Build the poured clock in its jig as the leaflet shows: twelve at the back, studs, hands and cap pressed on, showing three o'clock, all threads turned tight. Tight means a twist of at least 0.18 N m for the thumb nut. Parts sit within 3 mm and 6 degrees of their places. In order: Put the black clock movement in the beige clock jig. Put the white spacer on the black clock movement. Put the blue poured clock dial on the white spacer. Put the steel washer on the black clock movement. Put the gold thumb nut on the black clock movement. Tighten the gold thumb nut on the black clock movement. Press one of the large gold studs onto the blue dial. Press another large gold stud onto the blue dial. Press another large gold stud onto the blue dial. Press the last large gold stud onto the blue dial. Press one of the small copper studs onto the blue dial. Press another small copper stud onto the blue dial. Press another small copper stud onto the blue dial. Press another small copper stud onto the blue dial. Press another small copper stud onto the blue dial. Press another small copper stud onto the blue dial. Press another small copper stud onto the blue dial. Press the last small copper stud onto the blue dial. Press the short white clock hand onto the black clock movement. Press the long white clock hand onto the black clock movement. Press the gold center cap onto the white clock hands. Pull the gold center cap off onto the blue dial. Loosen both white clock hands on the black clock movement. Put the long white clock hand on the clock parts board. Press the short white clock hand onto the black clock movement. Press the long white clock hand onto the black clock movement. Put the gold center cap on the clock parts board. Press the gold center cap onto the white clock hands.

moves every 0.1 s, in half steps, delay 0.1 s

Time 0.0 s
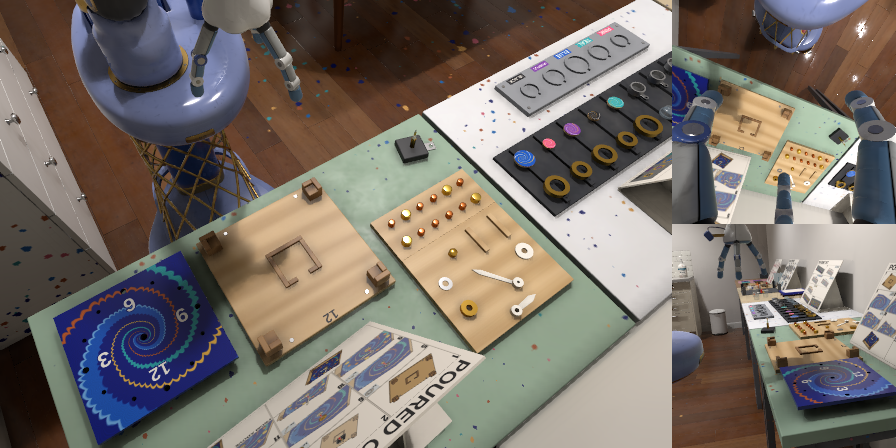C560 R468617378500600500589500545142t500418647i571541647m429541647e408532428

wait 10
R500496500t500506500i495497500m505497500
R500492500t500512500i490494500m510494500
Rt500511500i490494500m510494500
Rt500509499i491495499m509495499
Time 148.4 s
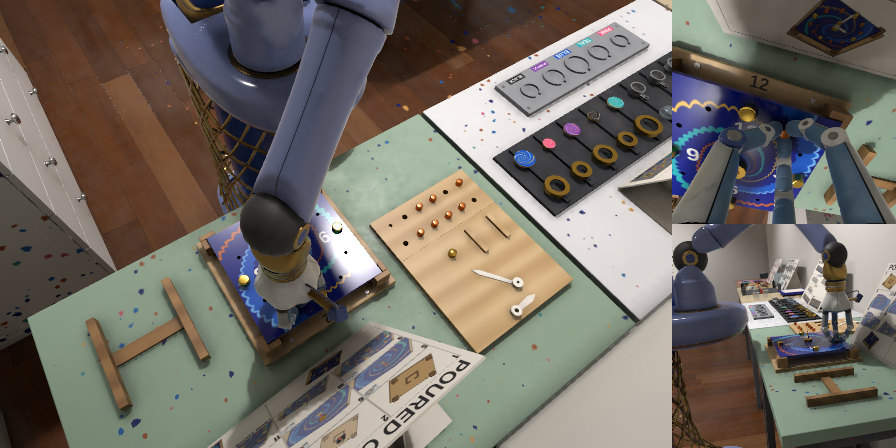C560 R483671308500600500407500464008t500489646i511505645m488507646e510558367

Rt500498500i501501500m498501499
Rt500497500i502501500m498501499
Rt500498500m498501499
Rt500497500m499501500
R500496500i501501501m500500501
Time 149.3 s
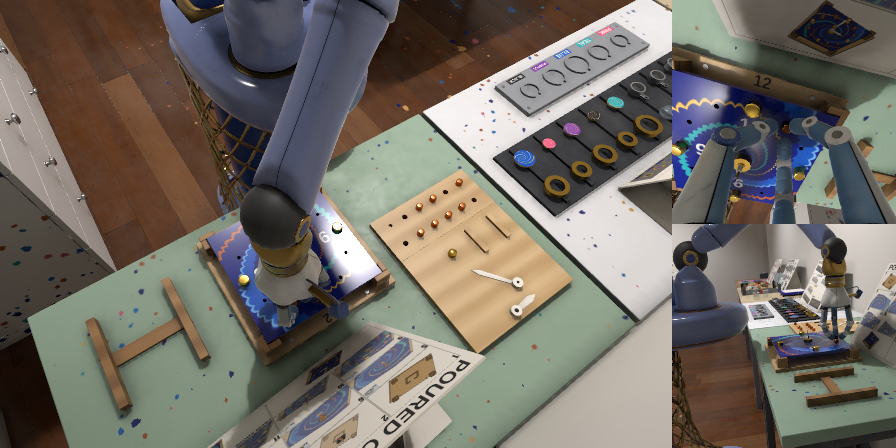C560 R484667309500600500406500466017t500483647i515508646m485509646e510555369

R593472563501522502500
R603484568503524501500e555484579
R606494569502526499500e554494577
R608500570502526499500
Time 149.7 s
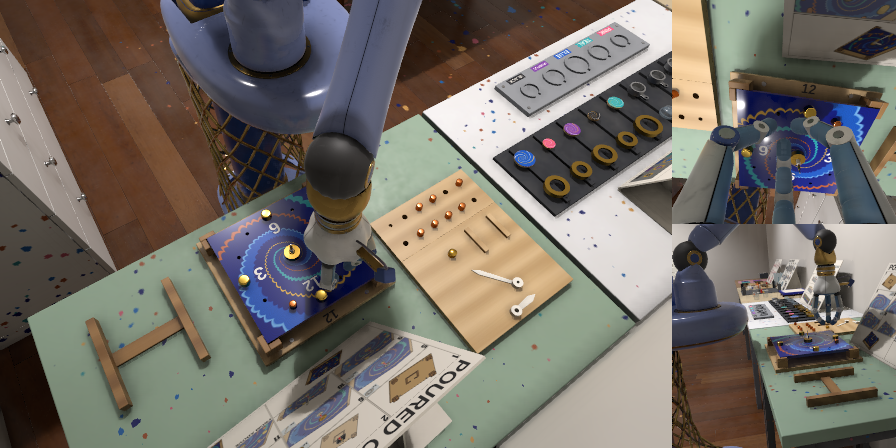C560 R503660321500600499402500482019t500482647i515509647m485509646e520549385

R607506573502526499500
R604514570502524499500
R596530564502524499500
R582542554500522500500
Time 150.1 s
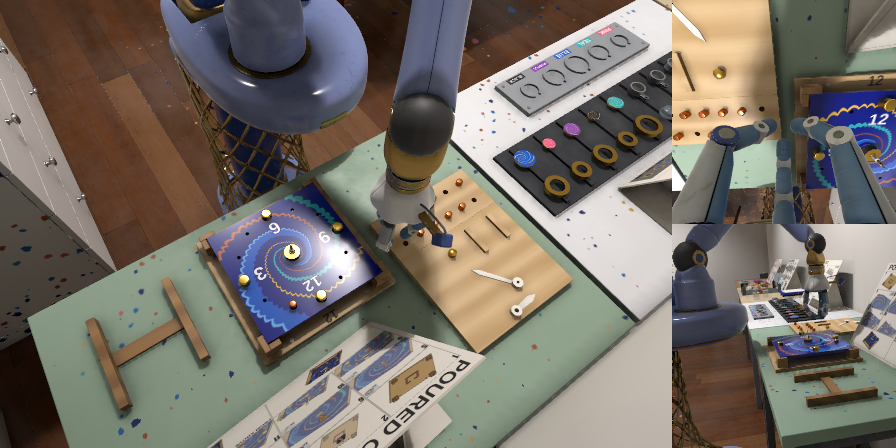C560 R526662336500600500400500502019t500482647i515509647m485509646e529549401

R553546536500516500500
R524542517501510497500e523530505
R508524506501506497500e512518498
hold
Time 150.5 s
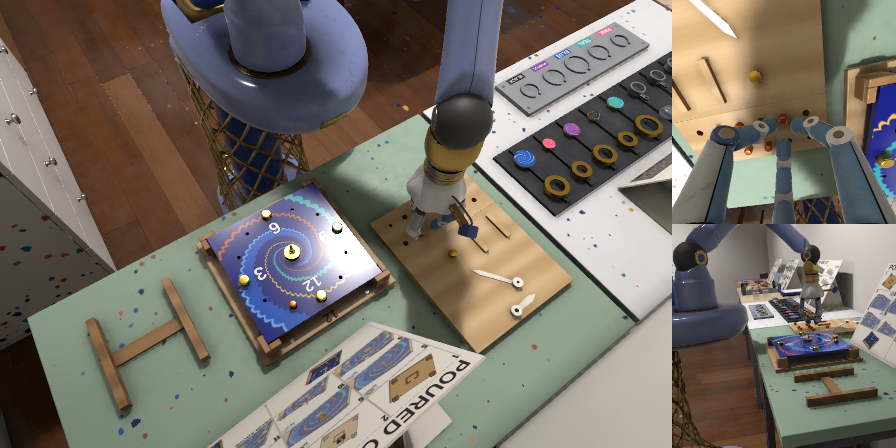C560 R539670345499600500401499514019t500482647i515509647m485509646e536556407

hold
R497500499
hold
hold
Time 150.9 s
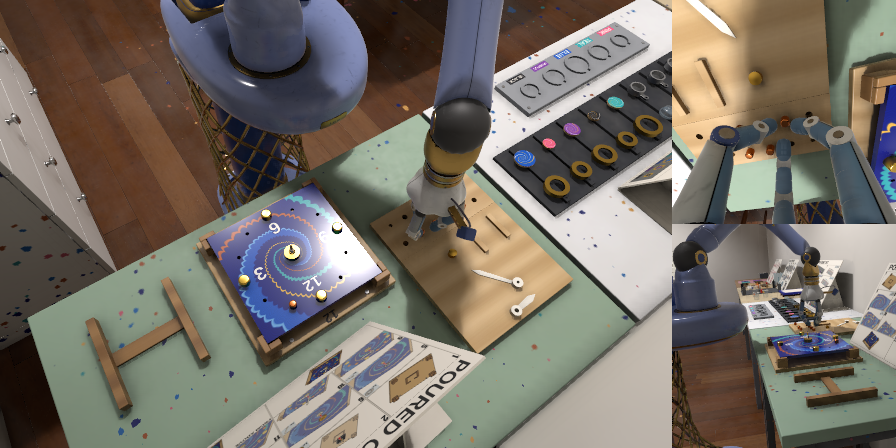C560 R539672345500600500401500516019t500482647i515509647m485509646e537557407

hold
R499510498
R497520497t500503500i498499500m502499500
R497524497t500505500i496498500m504498500
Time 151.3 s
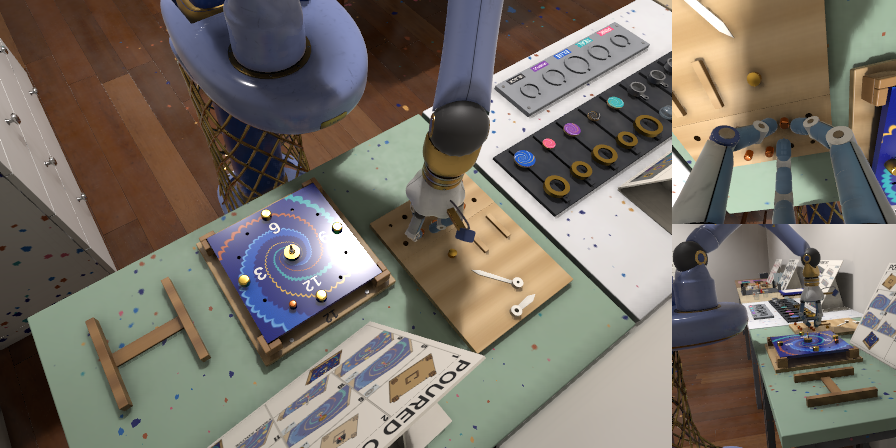C560 R539674345500600500401500515019t500482647i515509647m485509646e537557407

R499520498t500505500
R500510500t500505500i495497500m504498500
Rt500501499i498499499m501499499
Rt500504498i495497497m505497497
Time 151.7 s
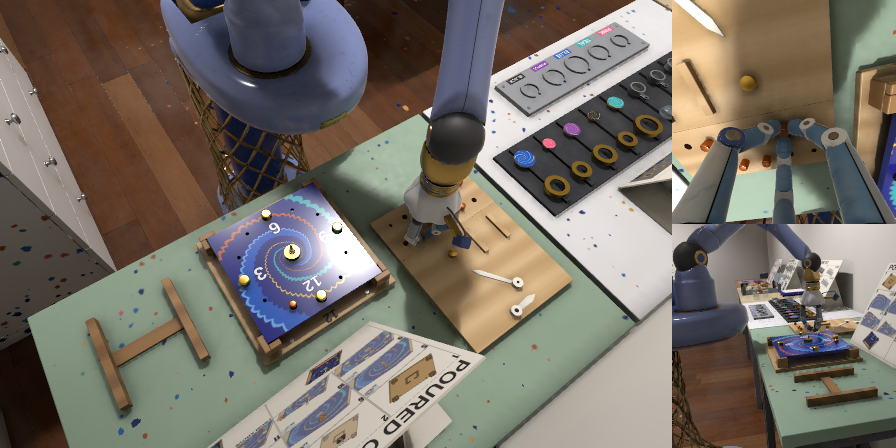C560 R539677344500600500401500516010t500487647i511506647m488507647e538559405

Rt500505497i494497496m506497496
Ri494496497m507496497
R500500500i495497497
R500496500t500505498
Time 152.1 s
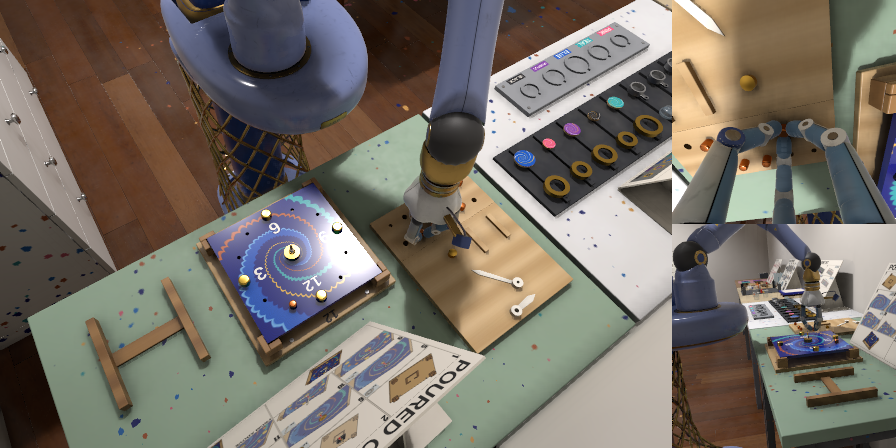C560 R539677344500600500401500516008t500488646i510506646m489506646e538559405

R499482498
R492464496
R468450485
R442446470
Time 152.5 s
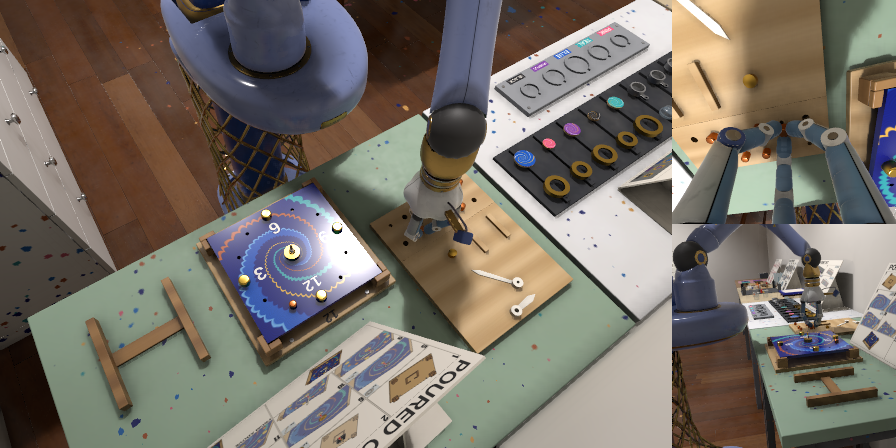C560 R537672344500600500401500515008t500488646i510506646m489506646e536557406

R417456457i494497497m506496496
R402470449t500506497i493496497m507495496
R394484445t500505498i495497498m506496497e470494446
R394492445
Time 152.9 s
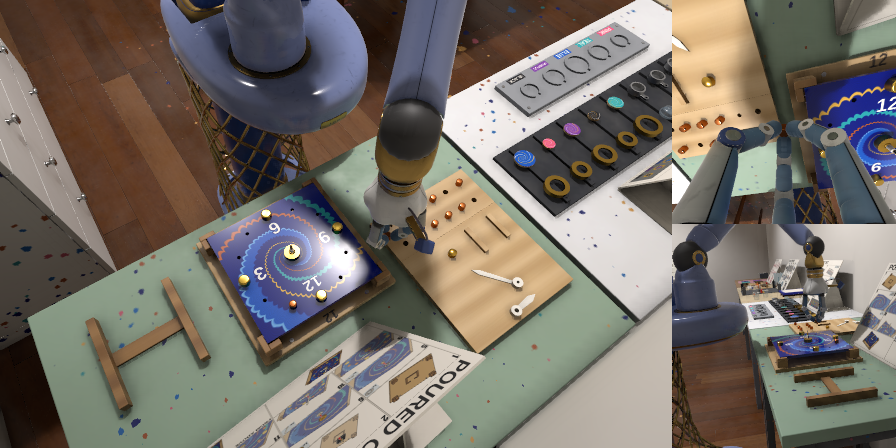C560 R522664335501600500401501516008t500488646i510506646m489506646e529550399

R394496445i495497497
R393498446
R393500446
R397502447
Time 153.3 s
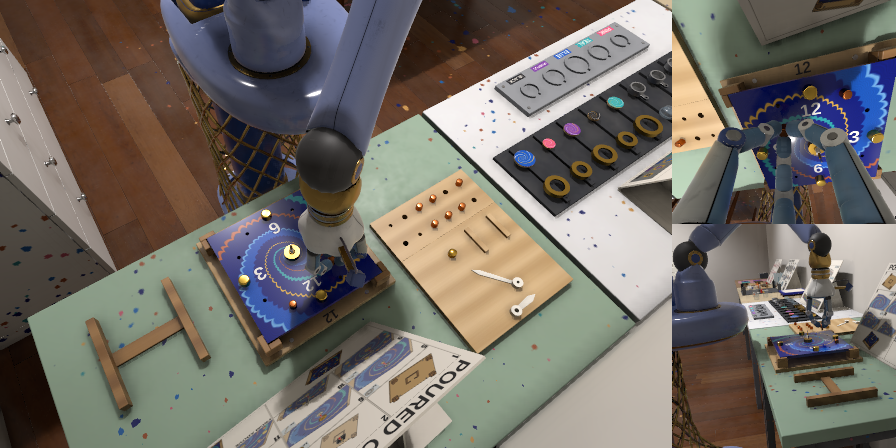C560 R495663322501600501401501515008t500488646i510506646m489506646e521551384

R402504449498500501500
R412506455e462522447
R435508466t500505497m507495496
R458510480m506495496
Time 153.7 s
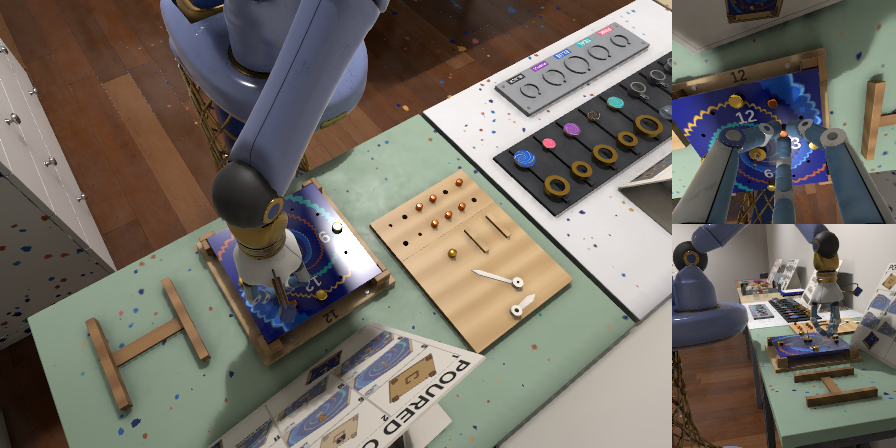C560 R475664312501600501401500516008t500488646i510506646m489506646e511555371

R480508490
hold
Ri496498498m506496497
hold
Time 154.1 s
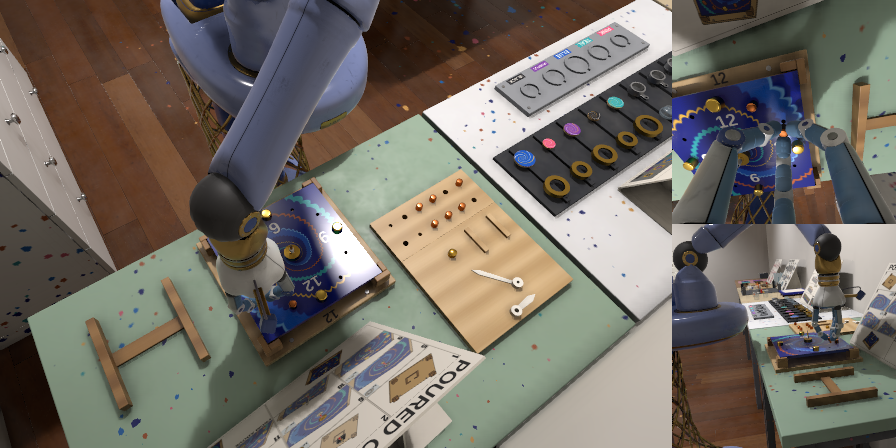C560 R471665310500600500401500515008t500488646i510506646m489506646e508557367

hold
hold
hold
R499504503
R499510503
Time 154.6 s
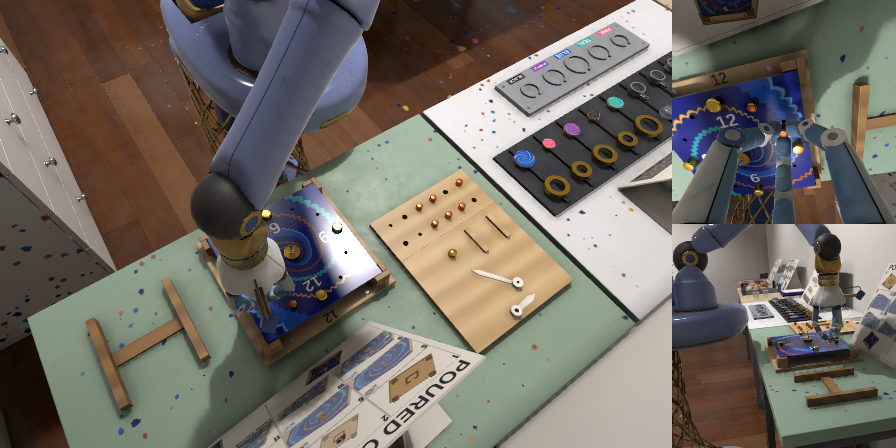C560 R471665310500600500401500515008t500488646i510506646m489506646e508557367

R499514503
R500514500
R500514500
R500512500
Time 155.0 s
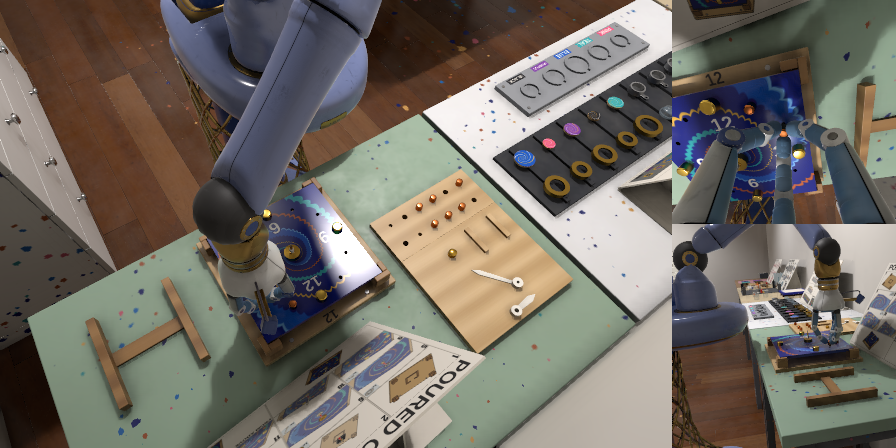C560 R471668310500600500401500515008t500488646i510506646m489506646e508558366

hold
R500502500
hold
hold
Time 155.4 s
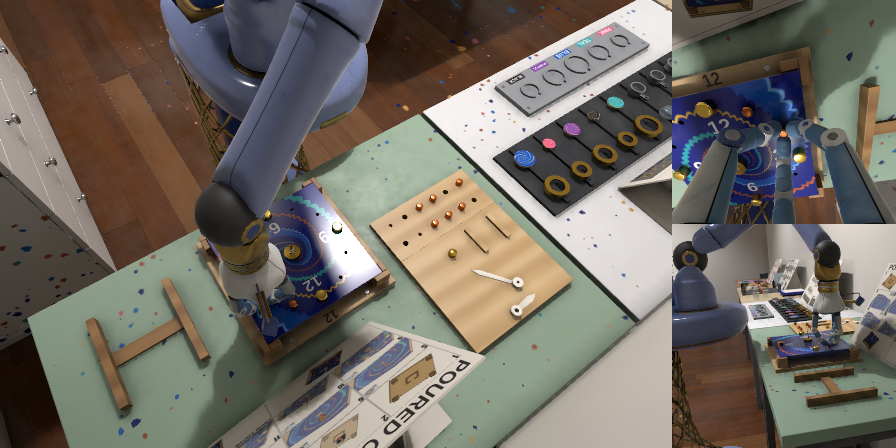C560 R471670310500600500401500515008t500488646i510506646m489506646e508559365

R500502500t500507497i494496497m509494495
R500508500t500513493i486491491m517490489
R500514500t500519489i479487485m523486482
R500518500t500520488i477487483m525485481
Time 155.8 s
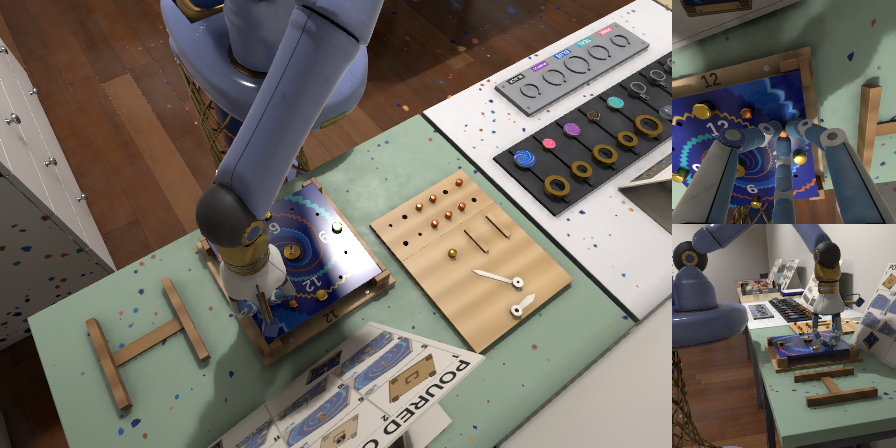C560 R471670310500600500401500515007t500489646i510505645m489506645e508559365

R500518500t500522486i475486480m527484478
R500514500t500518489i479488485m522487484
R500506500t500506497i493496496m508495496
R500498500t500499500i501500500m500500501
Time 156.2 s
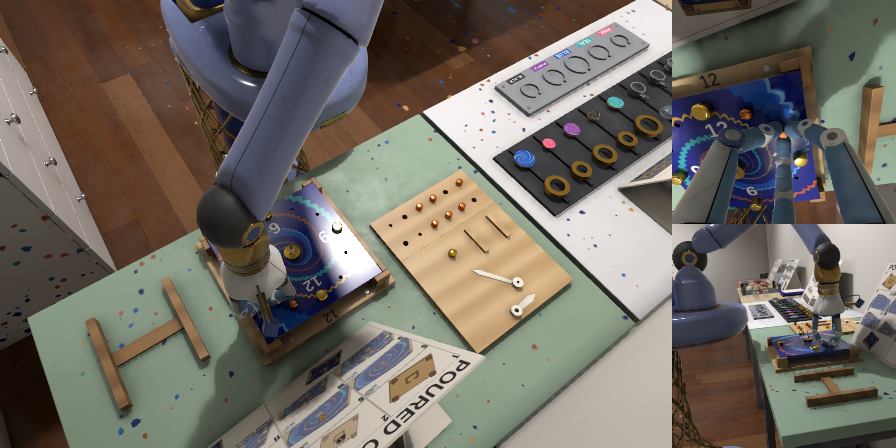C560 R471671310500600500401500516005t500489645i509505644m490506645e508560364

R500496500t500498500i501501500m499500500
Rt500498500i502501500m499501499
Rt500498500m499501499
hold
hold
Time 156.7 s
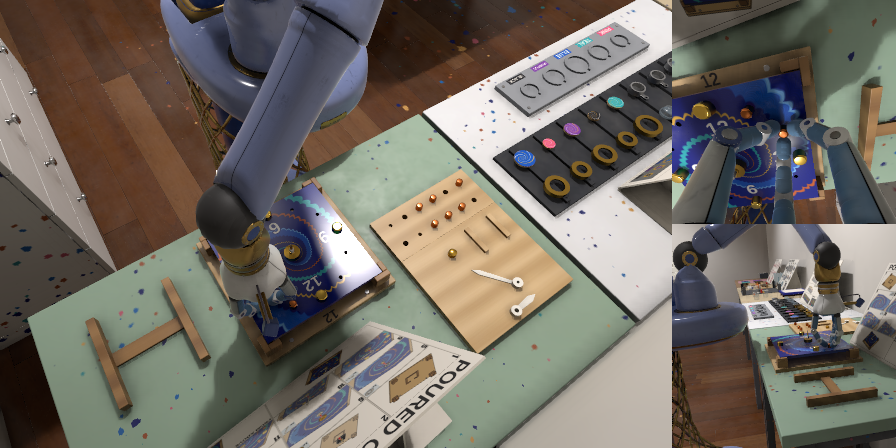C560 R471671310500600500401500515012t500485646i512506645m487507645e508559365

hold
R501482502
R508464506
R533454523t500499501i502501501m499500501
R557452541t500498500i503502501m498501501e538462561
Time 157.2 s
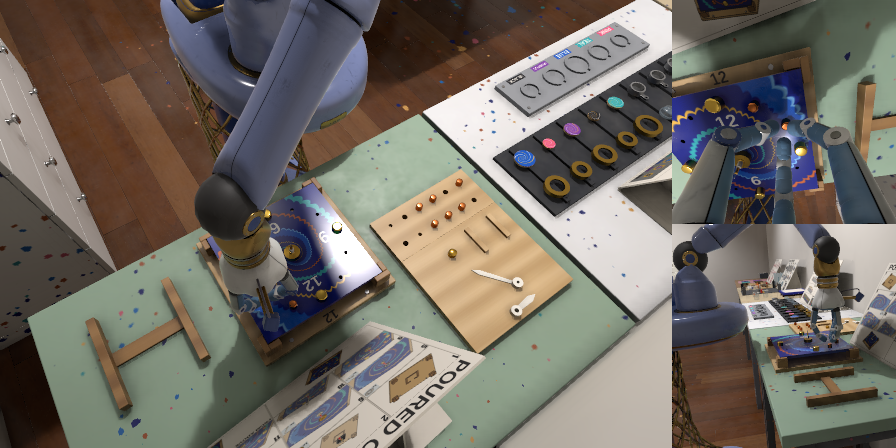C560 R472667311500600500401500516012t500485646i512506645m487507645e508557367

R578462555t500498500
R592476565t500498500i502502501m498501501
R595486568
R595492568t500499501
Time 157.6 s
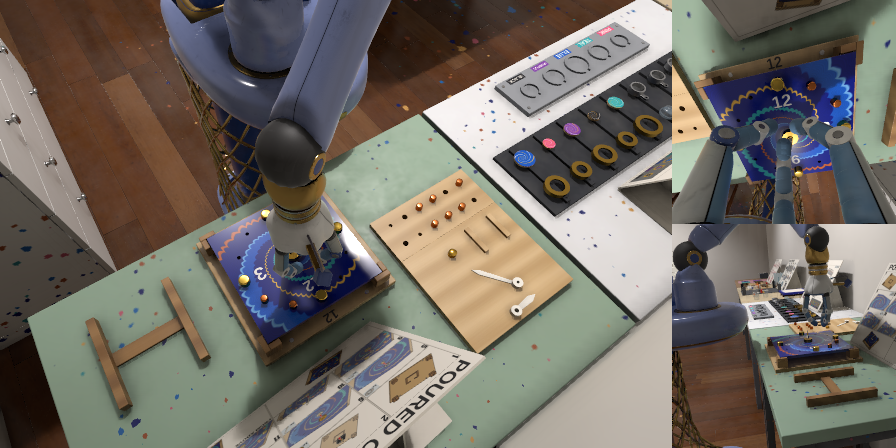C560 R490658324500600499401500515018t500483646i514508646m485508646e516548382

R595496566
R595500568i501500500e534492575
R595504568
R597508568
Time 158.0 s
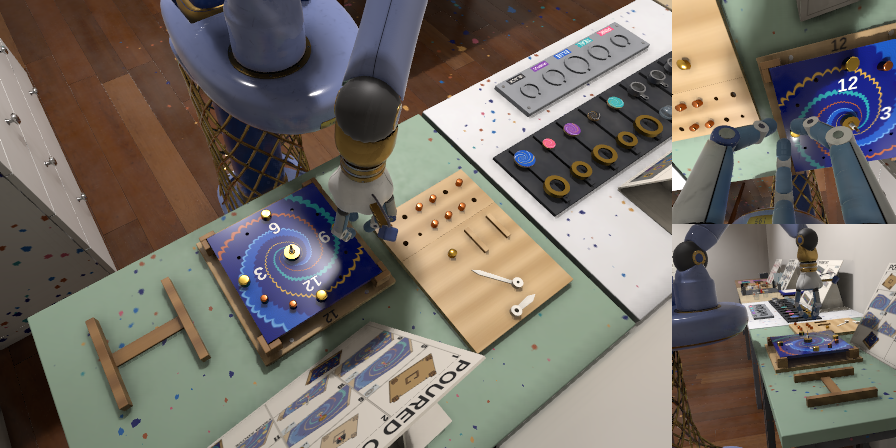C560 R511658339500600499401500516019t500482647i515509646m485508646e523544399

R595516568
R592524565
R581538556
R568550548
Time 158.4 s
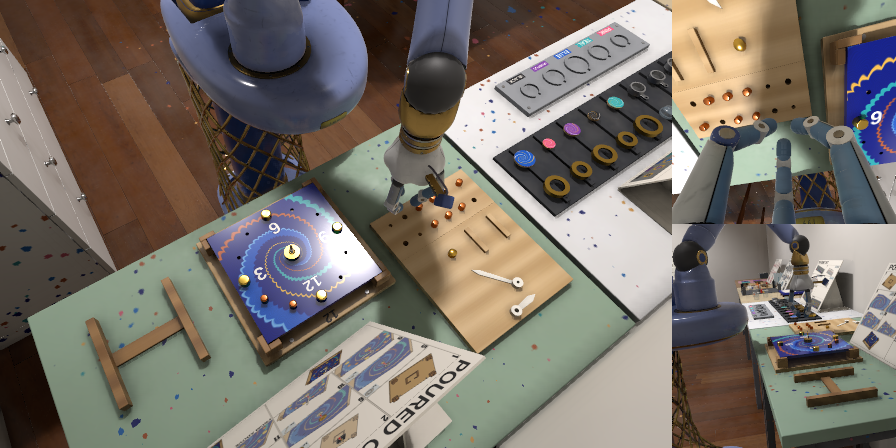C560 R529661351500600499401500516019t500482647i515509646m485508646e529545414

R541550529e528532510
R517540514
R503522503
hold
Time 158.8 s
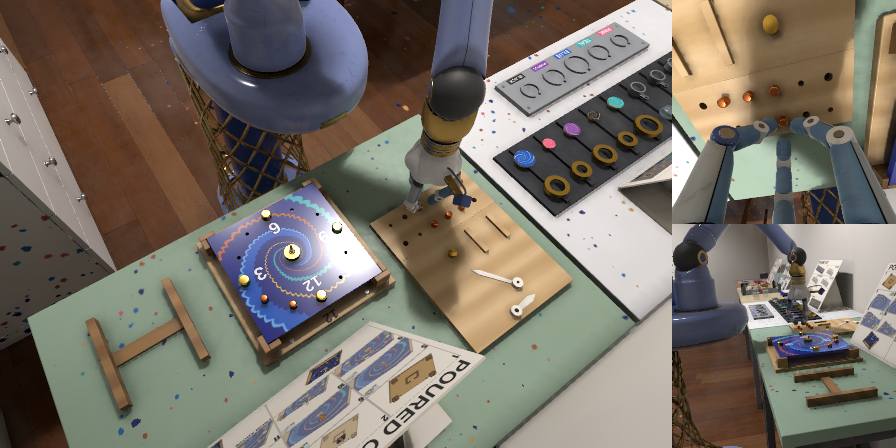C560 R540672359500600500401500515019t500482647i515509646m485508646e535552417

hold
hold
hold
R500510500
R503520501t500503500i498499500m502499500
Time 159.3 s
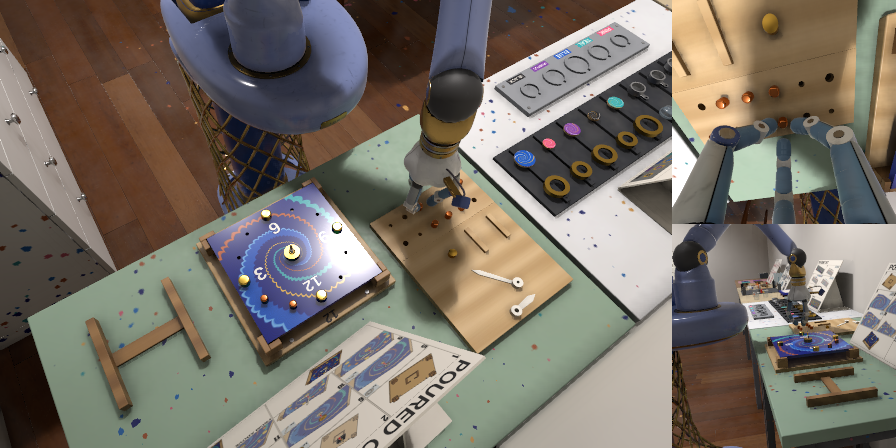C560 R539672358500600500401500515019t500482647i515509646m485508646e535552417

R503522501t500505500i496498500m504498500
R500518500t500505500
R500510500500500500500t500505500i496498500m504498500
R500504500t500503499i497498499m503499499
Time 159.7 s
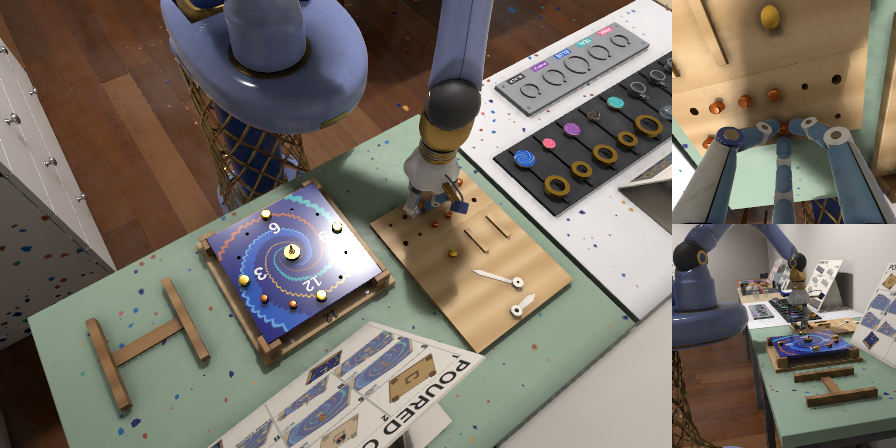C560 R540676359500600500401500515014t500486647i513508647m487507646e537554415

Rt500505497i493496496m507496496
Rt500508496i489494494m510494494
Rt500508496
hold
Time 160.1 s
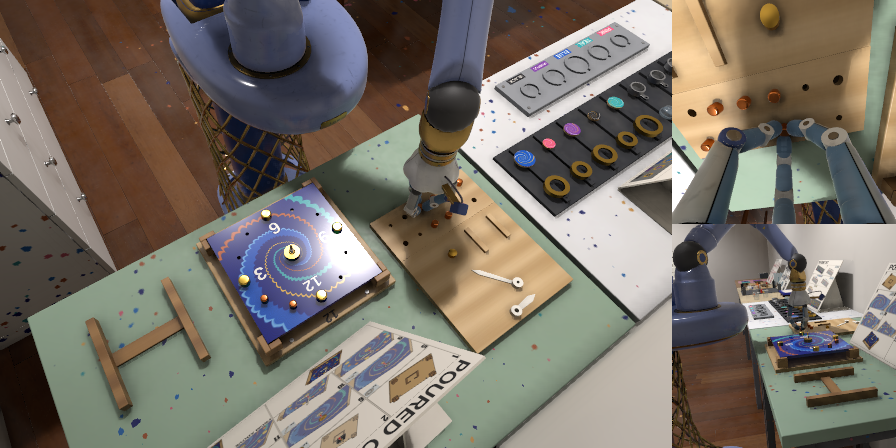C560 R540677359500600500401500515008t500489646i511506646m490506646e537555415

R498496501i491495495
R496478499
R488458495
R457448484
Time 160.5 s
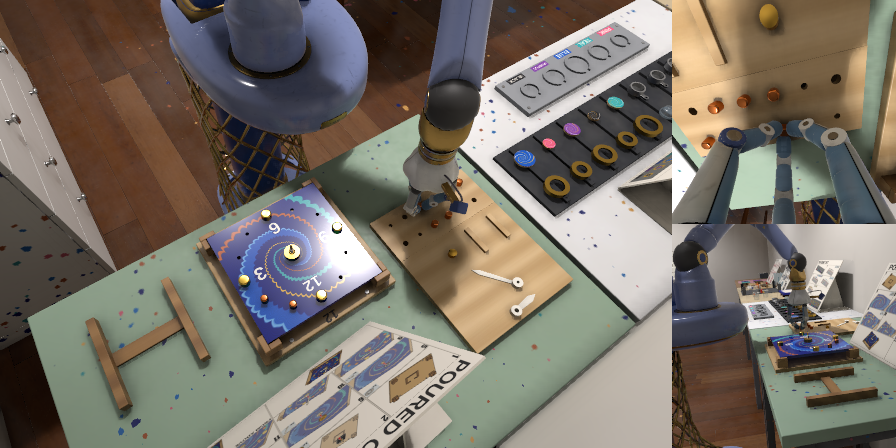C560 R539675359500600500401500515007t500489646i510506646m489506646e536553415

R424448472
R397460461e464466465
R383472455
R379486455
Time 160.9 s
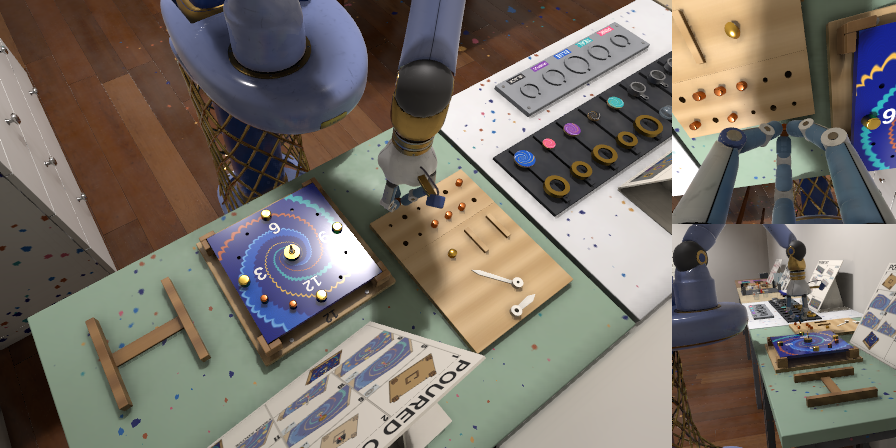C560 R525665353501600500401501515007t500489646i510506646m489506646e529545412

R377494455
R377496455
R379498455
R379500455e461510429
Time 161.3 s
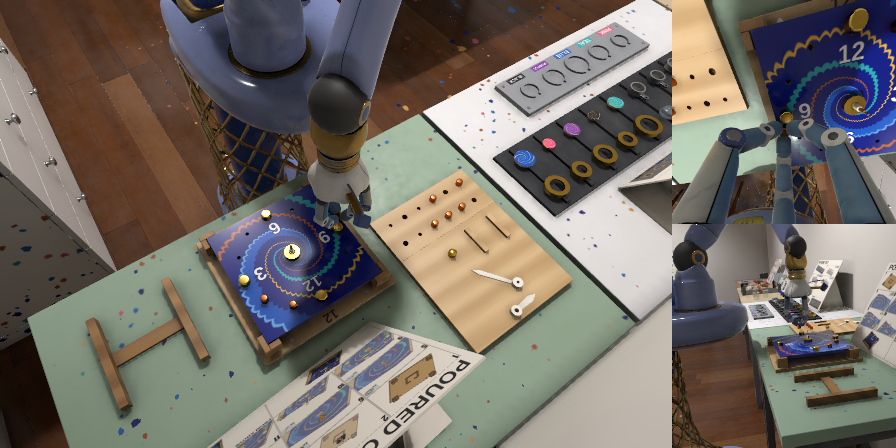C560 R498663343501600500401501515007t500489646i510506646m489506646e519542396

R377502455
R384504457
R391506461
R419510471
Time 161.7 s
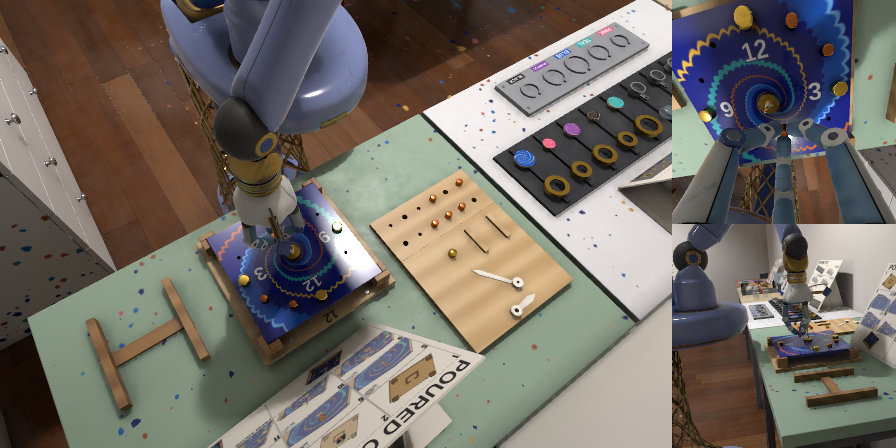C560 R471663334501600501401501515007t500489646i510506646m489506646e508544380

R446510482
R474506491
hold
hold
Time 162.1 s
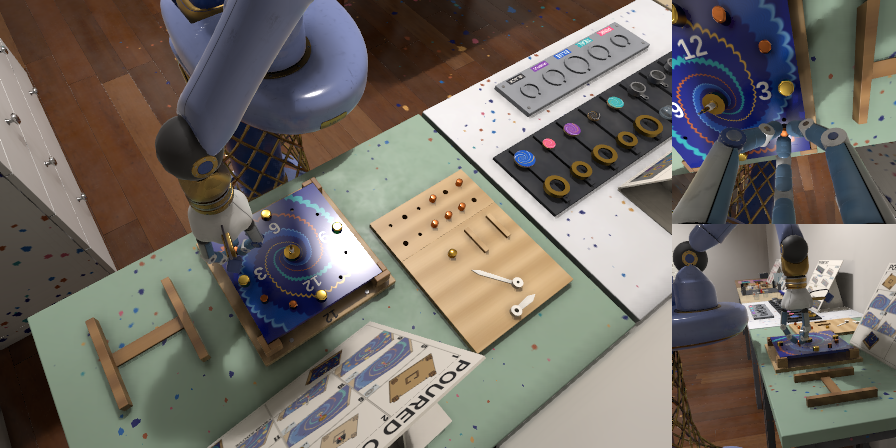C560 R458665329501600501401500515007t500489646i510506646m489506646e502548371

hold
hold
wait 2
R500506500
R503512501
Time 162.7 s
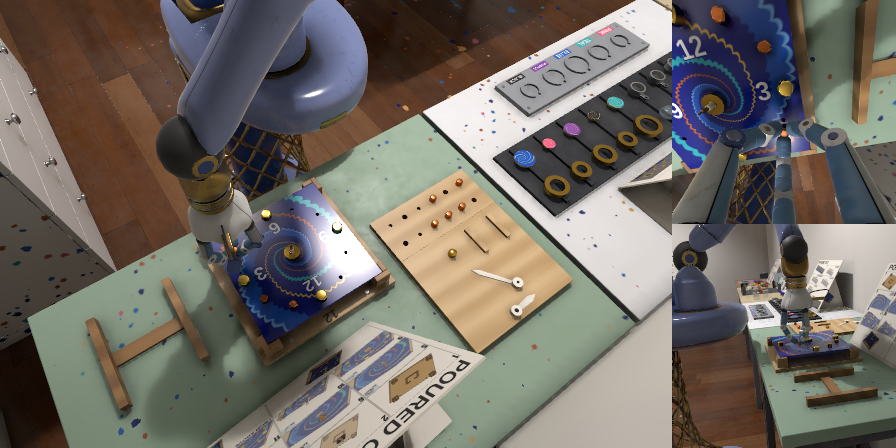C560 R458665329500600500401500515007t500489646i510506646m489506646e502547371

R503514501
R501514502
R500514500
R500512500
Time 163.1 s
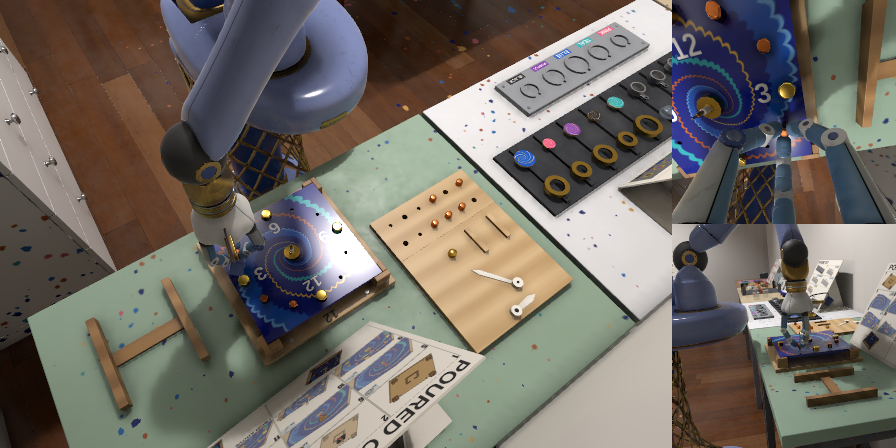C560 R459668330500600500401500515007t500489646i510506646m489506646e502549370

R500506500
hold
hold
R500504500t500514492i482490488m518490488
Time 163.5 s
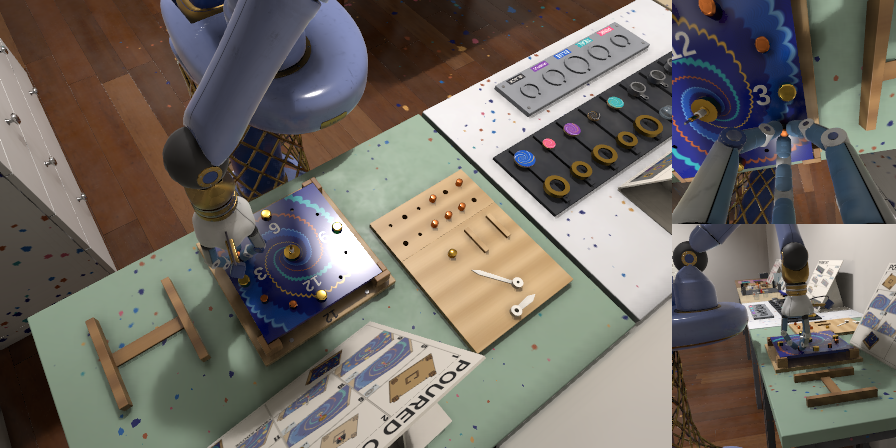C560 R459670330500600500401500515007t500489646i510506646m489506646e502550369

R500508500t500522485i472484477m528484477
R500514500t500526482i469482472m532482472
R500520500
Rt500524484i470483474
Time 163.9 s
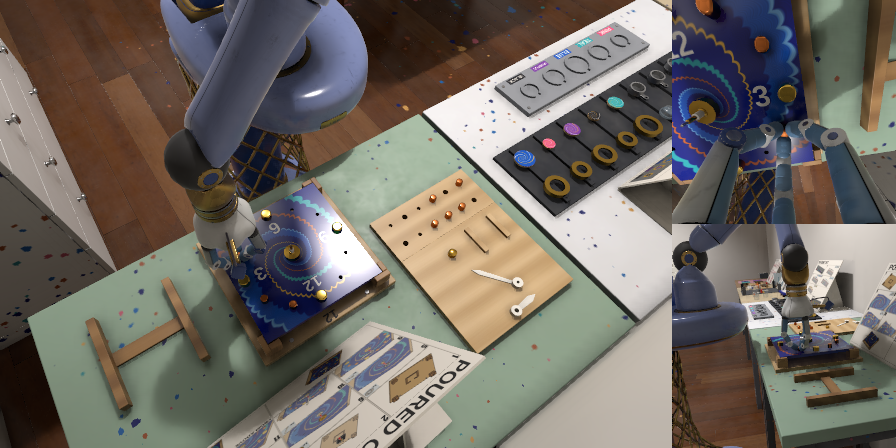C560 R459671330500600500401500515005t500490645i509505645m490505645e501550368

Rt500519488i476486482m525486481
R500506500t500507496i491495495m509495495
R500498500t500499500i500500501m500500501
R500498500t500499500i501501500m499501500
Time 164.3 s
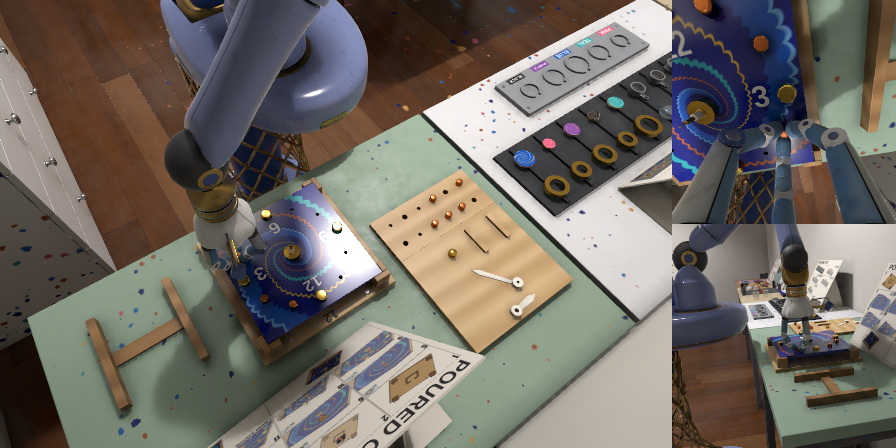C560 R459671329500600500401500515006t500489645i510506645m489506645e501550368

Rt500499500i501501500m499501500
Rt500499499i501501499m499501499
hold
Rt500499499i501501499
Ri501500500
R501496502i500500501
R503480501i500500501e511492513
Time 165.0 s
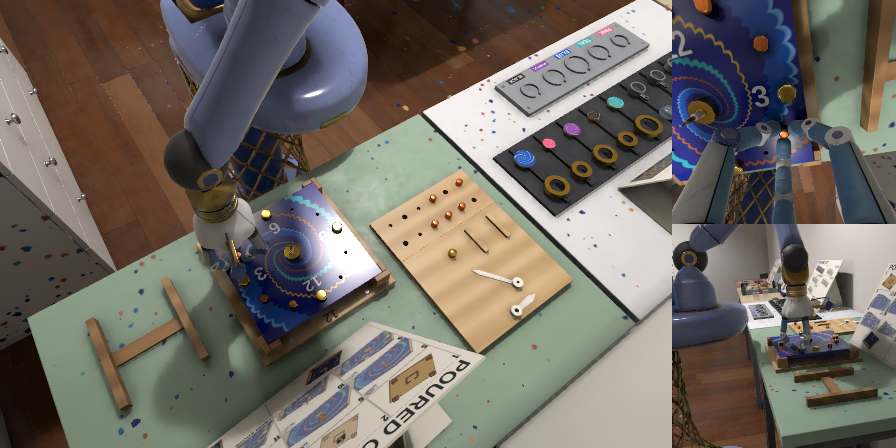C560 R459671329500600500401500515012t500487645i512507644m487507645e501550368

R511462503t500498501i501501501m499501501
R543450509t500497502i502501501m498501502
R574448516t500497502
R602460522t500498501i502501501m498501501
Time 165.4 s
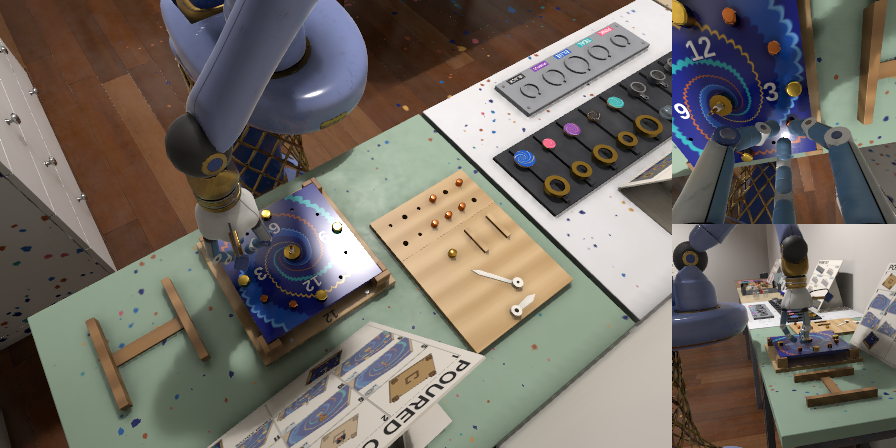C560 R461665330500600500401500516013t500486645i513507645m487507645e504546375

R615474526
R620484527t500499500e555492573
R622492528e553500569
R620496529e545506563
